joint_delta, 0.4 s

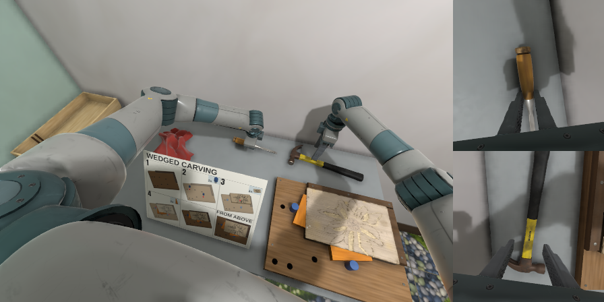R joints 62 15 -66 56 -121 87 128, 741 -142 85, 0 0 -100, -100 2 0, 63. L joints 66 25 -97 80 -129 62 162, 711 148 23, 33 3 -94, 94 8 33, 23. Torso joints 810. Base. Camera 125 30 765, 54 24 -81, 41 -91 0

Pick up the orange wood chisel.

L499504499509503500498510 B500500500
